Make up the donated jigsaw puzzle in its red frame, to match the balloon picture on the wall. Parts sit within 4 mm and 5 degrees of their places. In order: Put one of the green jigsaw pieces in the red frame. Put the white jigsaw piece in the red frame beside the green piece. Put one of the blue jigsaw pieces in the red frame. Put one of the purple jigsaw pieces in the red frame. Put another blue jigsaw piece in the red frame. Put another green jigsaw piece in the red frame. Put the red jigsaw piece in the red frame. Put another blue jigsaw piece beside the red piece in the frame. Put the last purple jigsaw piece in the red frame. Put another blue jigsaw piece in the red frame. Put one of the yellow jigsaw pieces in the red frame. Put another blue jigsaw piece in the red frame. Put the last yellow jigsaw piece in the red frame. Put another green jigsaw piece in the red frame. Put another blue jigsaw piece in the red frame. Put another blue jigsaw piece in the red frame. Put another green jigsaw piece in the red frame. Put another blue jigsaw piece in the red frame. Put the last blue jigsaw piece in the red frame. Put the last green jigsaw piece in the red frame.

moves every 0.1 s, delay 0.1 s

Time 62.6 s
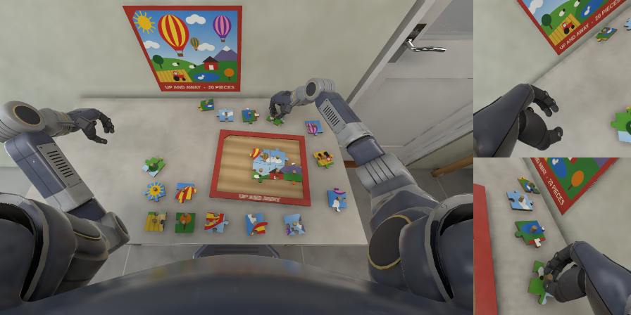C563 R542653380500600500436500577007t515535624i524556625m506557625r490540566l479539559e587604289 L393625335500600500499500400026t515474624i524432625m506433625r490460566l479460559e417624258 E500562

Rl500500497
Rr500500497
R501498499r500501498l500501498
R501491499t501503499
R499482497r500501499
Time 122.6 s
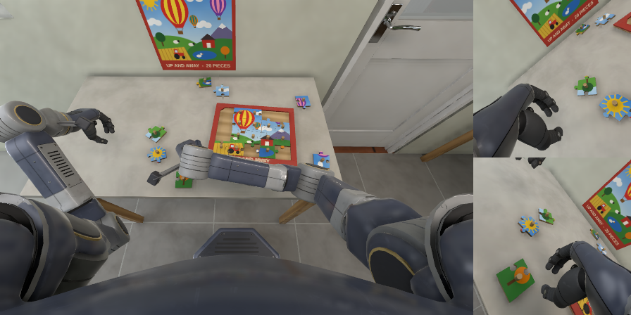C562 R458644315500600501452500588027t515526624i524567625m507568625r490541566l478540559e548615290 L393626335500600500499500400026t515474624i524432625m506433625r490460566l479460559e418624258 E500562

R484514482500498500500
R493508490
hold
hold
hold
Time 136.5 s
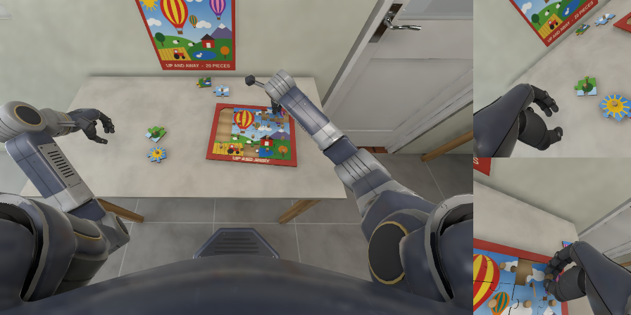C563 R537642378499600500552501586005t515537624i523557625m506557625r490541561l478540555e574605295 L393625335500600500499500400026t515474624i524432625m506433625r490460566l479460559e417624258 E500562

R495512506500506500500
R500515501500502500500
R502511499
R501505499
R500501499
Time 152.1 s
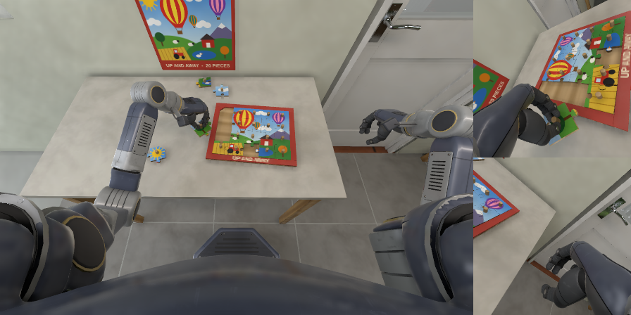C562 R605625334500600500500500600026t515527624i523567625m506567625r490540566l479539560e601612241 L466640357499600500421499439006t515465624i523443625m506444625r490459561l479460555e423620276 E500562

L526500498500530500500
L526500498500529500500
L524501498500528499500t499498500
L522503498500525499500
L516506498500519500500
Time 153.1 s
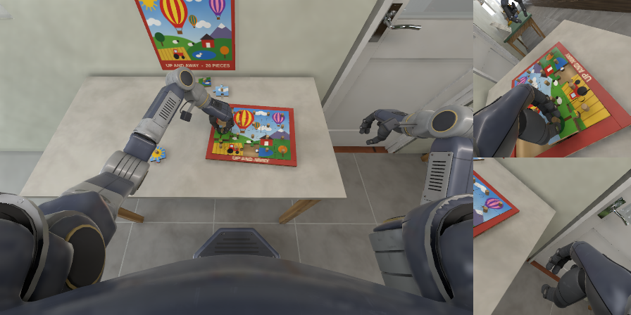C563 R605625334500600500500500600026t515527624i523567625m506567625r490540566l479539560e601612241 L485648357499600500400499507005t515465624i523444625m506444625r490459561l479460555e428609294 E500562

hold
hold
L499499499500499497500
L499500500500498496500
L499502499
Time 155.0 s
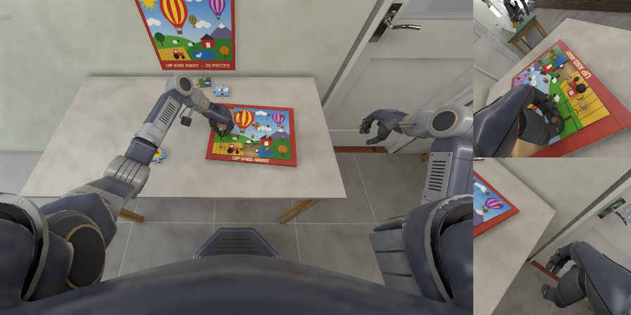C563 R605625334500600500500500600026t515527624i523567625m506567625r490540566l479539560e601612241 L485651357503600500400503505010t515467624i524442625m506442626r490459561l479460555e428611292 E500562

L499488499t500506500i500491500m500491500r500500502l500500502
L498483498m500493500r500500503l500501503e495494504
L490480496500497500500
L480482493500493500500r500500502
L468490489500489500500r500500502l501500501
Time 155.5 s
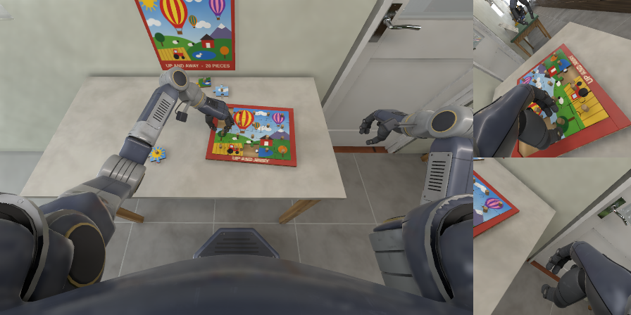C563 R605626334500600500500500600026t515527624i523567625m506567625r490540566l479539560e601612241 L482644356503600500400503501026t515474624i524433625m506432625r490459564l478461558e426610292 E500562

L458496485500486500500
L452499483500484501500r500501501
L449500483499483501500r500501501l500500501
L449500483499483501500
L449500483499483501500
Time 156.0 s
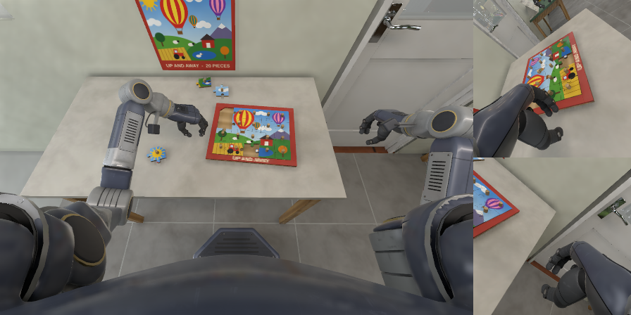C562 R605625334500600500500500600026t515527624i523567625m506567625r490540566l479539560e601612241 L457642348502600501404503472026t515474624i524433625m506432625r490460566l479461560e419619276 E500562

L449500483499483501500e496509472
L449501482500483501500e497508474
L452506483500484501500
L457511485499485501500
L468514489499489501500
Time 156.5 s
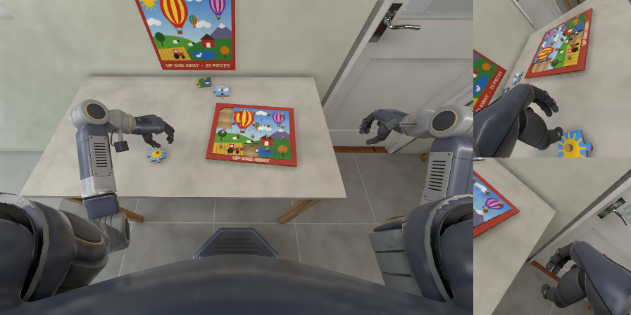C562 R605625334500600500500500600026t515527624i523567625m506567625r490540566l479539560e601612241 L430644339501600501418502443026t515474624i524433625m506432625r490460566l479461560e419624260 E500562

L479514493499493501500
L489508496
hold
hold
hold
L500506500t500491500i500507500m500508500
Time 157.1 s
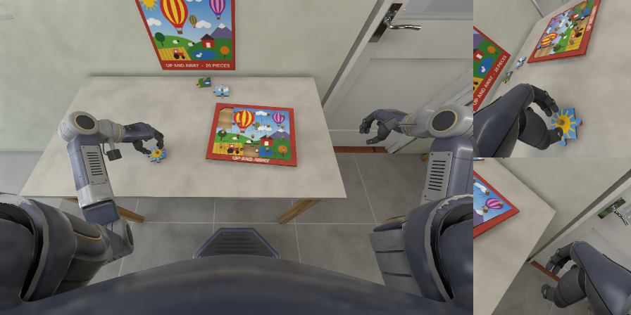C562 R605625334500600500500500600026t515527624i523567625m506567625r490540566l479539560e601612241 L422648336500600500423500436026t515474624i524433625m506432625r490460566l479461560e421626255 E500562

L500512500t500489500i500511500m500511500
L500511499t500497499i499500500m500501499
L499508499t501495499i499501500m500502499r500500498l500500498
Lt501500500m500501500r499500500l500500499
L500501499t501496500i500504500m500504500r500500499l500500499
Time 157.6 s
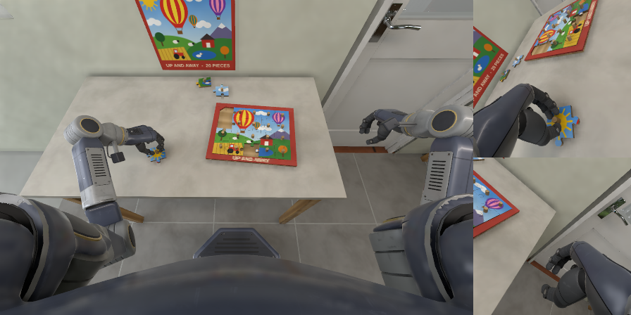C562 R605625334500600500500500600026t515527624i523567625m506567625r490540566l479539560e601612241 L422653336500600500423500436013t515466624i523438625m507438625r490460566l479461559e422626254 E500562

Lt500497499r500499498l500500498
Lr500500497
Lt499501500i501500500r500500502l500500501
Lt500498500i500501500m500501500r500500501l501500501
Lr500499499l501500499
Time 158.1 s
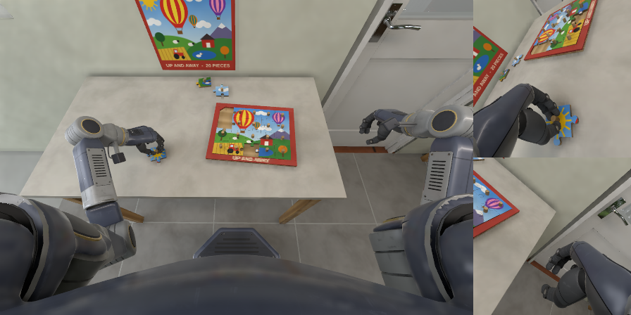C562 R605625334500600500500500600026t515527624i523567625m506567625r490540566l479539560e601612241 L422653336500600500423500436007t515464624i523441625m507442625r490460563l478461557e422627254 E500562

L500498499r500500497
L500491499t500497499i500502499m500502499r500500497
L501483500500499500500r500499498l500499498
L508478506500496500500
L517476512500491500500
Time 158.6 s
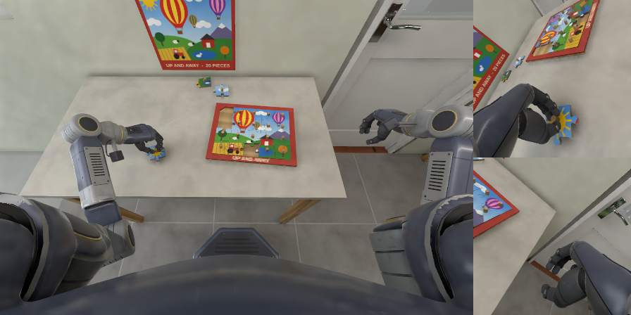C562 R605625334500600500500500600026t515527624i523567625m506567625r490540566l479539560e601612241 L422650337500600500424500435006t515463624i524442625m507442625r490459562l479461556e421626255 E500562

L527479520500486500500
L536485527500481500500
L542492531500478500500
L544497533501477500500
L545499534501477500500
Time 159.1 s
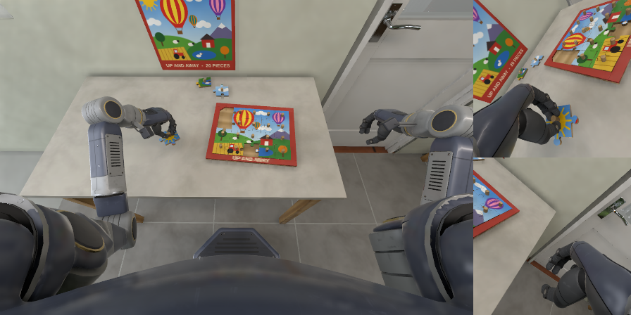C562 R605625334500600500500500600026t515527624i523567625m506567625r490540566l479539560e601612241 L438640349500600499446499416006t515463624i524442625m507442625r490459561l479460555e423625262 E500562

L545500534501477500500
L545500533501476500500e509489533
L545500533501476500500
L545500534501476500500
L545500534501477500500
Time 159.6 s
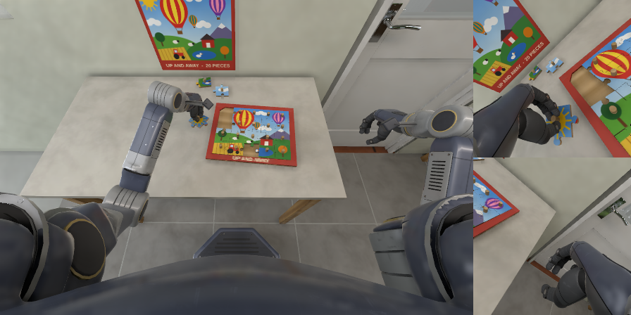C562 R605625334500600500500500600026t515527624i523567625m506567625r490540566l479539560e601612241 L464640368500600499488499401006t515463624i524442625m507442625r490459561l479460555e428620279 E500562

L542501532501478501500
L537503528501480501500
L527506521501485500500
L517509513501490500500
L507514506500495500500
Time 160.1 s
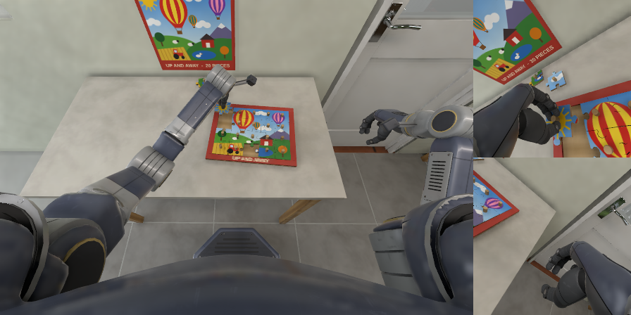C563 R605625334500600500500500600026t515527624i523567625m506567625r490540566l479539560e600612241 L485642385500600500526500403006t515463624i524442625m507442625r490459561l479460555e444608298 E500562

L500515501
L498511499
L499505499
hold
hold
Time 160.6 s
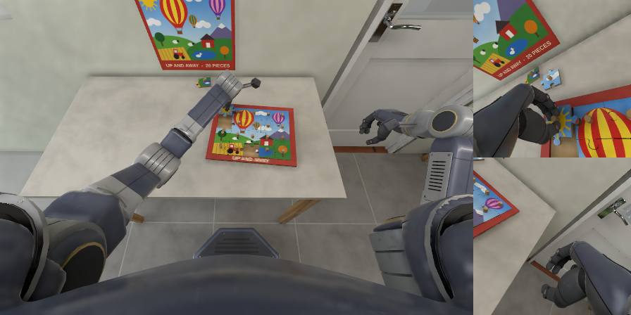C563 R605625334500600500500500600026t515527624i523567625m506567625r490540566l479539560e601612241 L488648387500600500530500405006t515463624i524442625m507442625r490459561l479460555e448607299 E500562

hold
L499500498501499499500
L499501497501498499500
L498502497
L499503498
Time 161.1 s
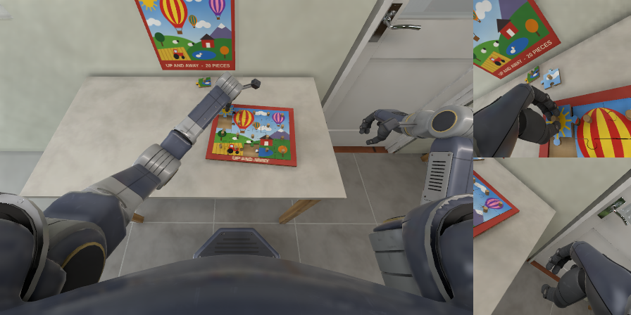C563 R605625334500600500500500600026t515527624i523567625m506567625r490540566l479539560e601612241 L488649386501600501532500405006t515463624i524442625m507442625r490459561l479460555e448608298 E500562

L499505499
L499506499
L499505499
L499503499
L499501499
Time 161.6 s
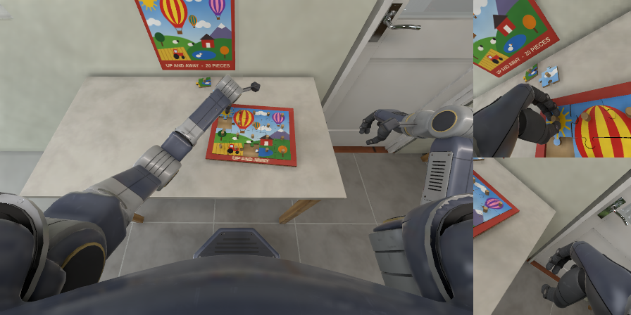C563 R605625334500600500500500600026t515527624i523567625m506567625r490540566l479539560e601612241 L488652386500600501532500405006t515463624i524442625m507442625r490459561l479460555e448609297 E500562

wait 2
Lt500499500i500501500m500501500
L499499499t500501500i500501500m500501500
Lt500502500i500498500m500498500
Lt500503500i500497500m500497500
L499497499t500504500i500495500m500495500
L499494499t500507500i500493500m500493500r500500501l500500501
L499488499t500507500m500494500r500500502l500501502
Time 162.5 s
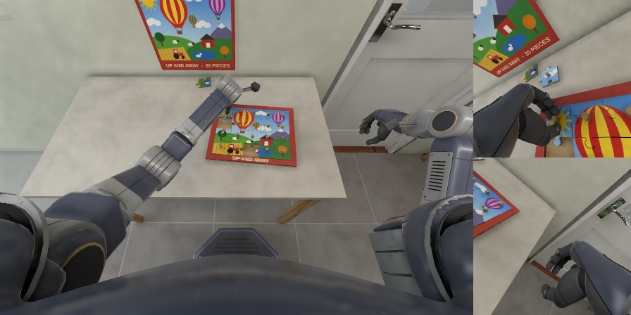C563 R605625334500600500500500600026t515527624i523567625m506567625r490540566l479539560e601612241 L487651386500600501532500405014t515467624i524438625m507438625r490459561l479460555e448609297 E500562

L500482499i500496500m500496500l500501503
L499478499r500500502e498492507
L499477498t500502500r500500502l500500502e497492507
L499485492
L499495486t500501501r500500502
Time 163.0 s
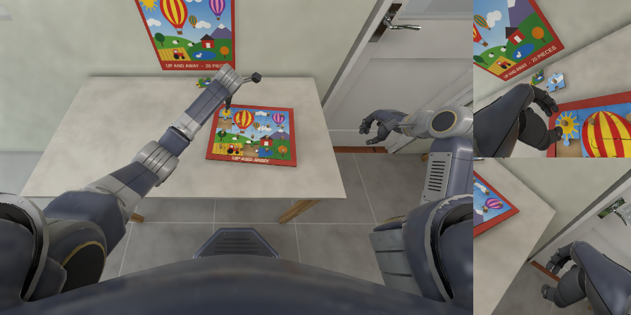C563 R605626334500600500500500600026t515527624i523567625m506567625r490540566l479539560e601612241 L488641386501600501532501405025t515473624i524433625m507433625r490459564l478461558e447607299 E500562

L499499484r500501501l501500501
L499499486m500499500
L499500491r500501501
hold
hold
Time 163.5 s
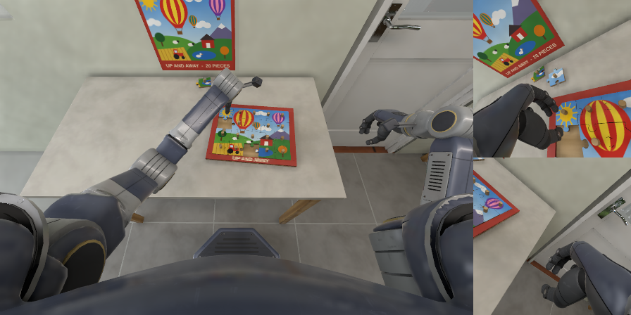C562 R605626334500600500500500600026t515527624i523567625m506567625r490540566l479539560e601612241 L488641379501600501532501405026t515474625i524433625m507432625r490460566l479461560e445610296 E500562

hold
hold
B507501500
B518501500
B530502500
B539503500
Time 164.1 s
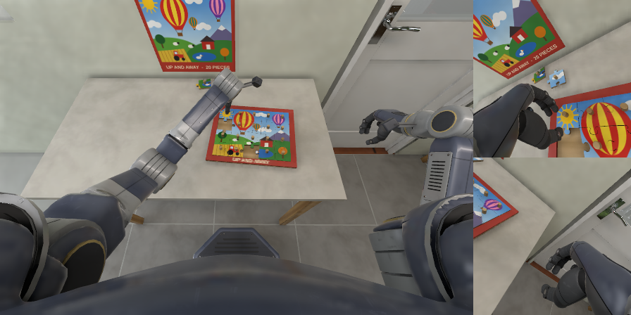C562 R605625335500600501500499600026t515527624i523567625m506567625r490540566l479539560e601612243 L488640381500600501532501405026t515474625i524433625m507432625r490460566l479461560e445610298 E500562

B545504500
B548504500
B547504500
B542504500
B534503500
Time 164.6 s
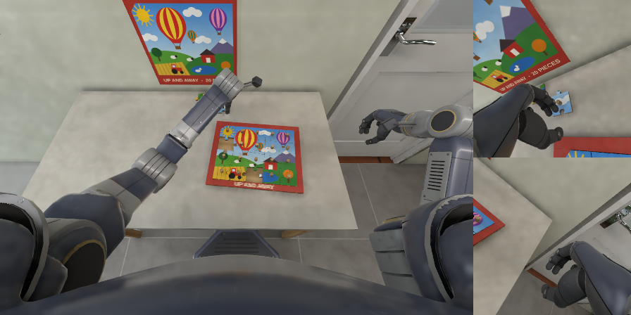C563 R605626334500600500500500600026t515527624i523567625m506567625r490540566l479539560e601612240 L488641379501600500532500405026t515474625i524433625m507432625r490460566l479461560e445610296 E500562

B525502500
B513501500
hold
hold
hold
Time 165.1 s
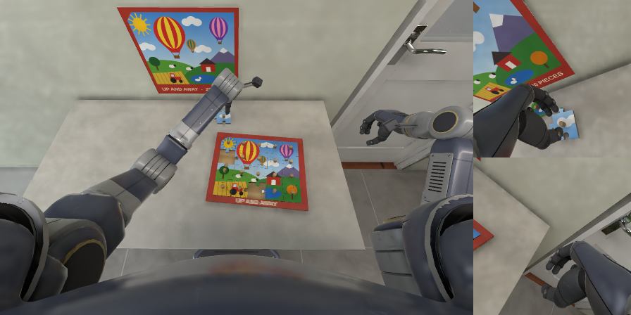C563 R605626333500600500500500600026t515527624i523567625m506567625r490540566l479539560e601612239 L488641378501600500532500405026t515474625i524433625m507432625r490460566l479461560e445610295 E500562

hold
hold
hold
hold
hold
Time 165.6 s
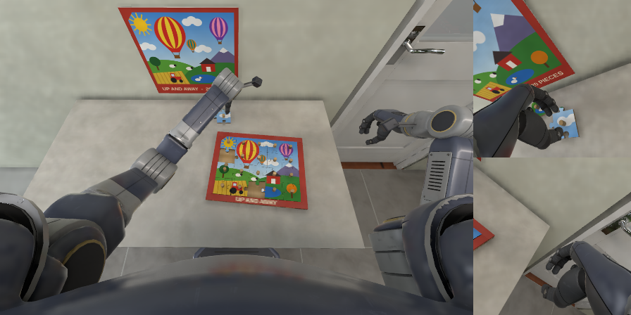C563 R605626334500600500500500600026t515527624i523567625m506567625r490540566l479539560e601612241 L488641379500600500532500405026t515474625i524433625m507432625r490460566l479461560e445610296 E500562

hold
L499500499500499500500
L498502500500495500500
L496504501500489500500
L495508501500482500500
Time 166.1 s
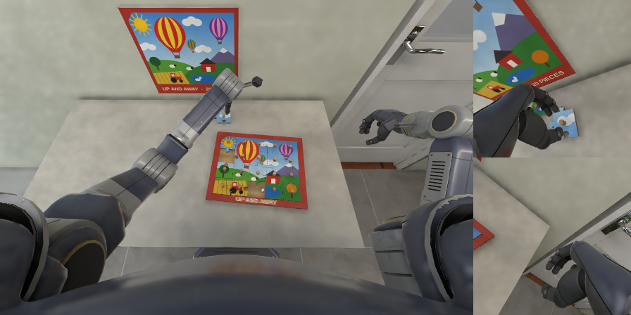C563 R605626334500600500500500600026t515527624i523567625m506567625r490540566l479539560e601612241 L487641380500600501535500406026t515474625i524433625m507432625r490460566l479461560e446610296 E500562

L494511502500478500500
L495513501500482500500
L496513500500488500500
L497508500500494500500
hold
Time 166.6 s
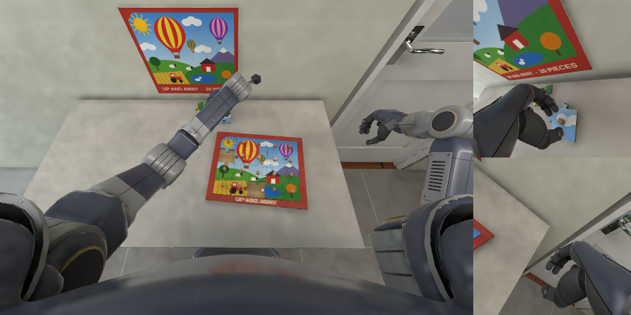C563 R605626334500600500500500600026t515527624i523567625m506567625r490540566l479539560e600612241 L485648381500600500563500422026t515474625i524433625m507432625r490460566l479461560e452607298 E500562

hold
L499499499500500500500
L499500499t500494500i500503501m500503501
L499505499i500511501m500511501
L499510500t500494500i500510500
L499510500t500494499m500506499
